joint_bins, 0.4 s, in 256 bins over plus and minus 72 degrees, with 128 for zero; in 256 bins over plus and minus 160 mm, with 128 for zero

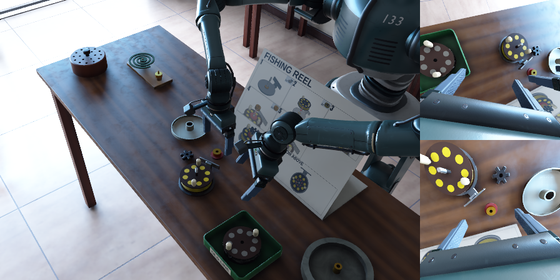R joints 86 41 -107 100 -98 70 -114, 452 -177 70, 1 0 -100, -9 -100 -1, 105. L joints 91 23 -111 94 -102 47 -134, 511 9 109, 27 -32 -91, -54 -83 13, 104. Torso joints 447. Base. Camera 1029 544 949, -44 -58 -69, -80 60 0

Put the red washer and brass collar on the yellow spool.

126 128 127 127 126 126 128 243 124 131 129 141 118 106 90 241 128 128 128 128
